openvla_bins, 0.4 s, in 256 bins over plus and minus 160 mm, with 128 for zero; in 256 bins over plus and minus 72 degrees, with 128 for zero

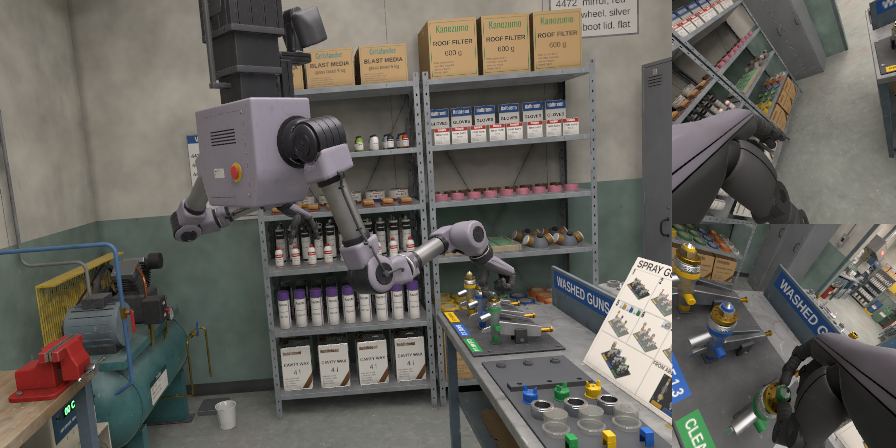R 451 211 1544, 5 99 12, 89 -10 44, 7, tips 13 30 108, 22 61 110, 5 44 70, -11 40 62, -27 38 56. L -117 54 1986, 8 99 13, -76 14 -63, 96, tips 15 12 123, 26 -105 124, 5 -106 125, -16 -106 122, -40 -102 103. Base. Camera 583, -8 -99 -13

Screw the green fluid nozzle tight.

127 129 128 131 165 133 0 129 132 125 128 124 126 128 128 126 128 128 126 128 128 126 128 128 128 128 128 128 255 128 128 128 128 128 128 128 128 128 128 128 128 128 128 128 128 128 128
